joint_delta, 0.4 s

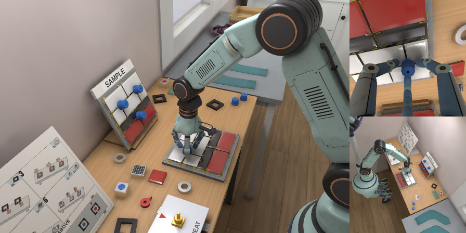R joints 17 21 110 5 40 -69, 417 -129 44, -1 0 -100, 66 75 0, 42, tips 0 -29 147, 25 14 146, -25 14 147. Torso joints 172. Base. Camera 174 550 732, 31 -73 -61, -92 -39 -1

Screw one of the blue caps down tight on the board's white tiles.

R500498504503495288487t500509500i494497500m506497500 B500500500
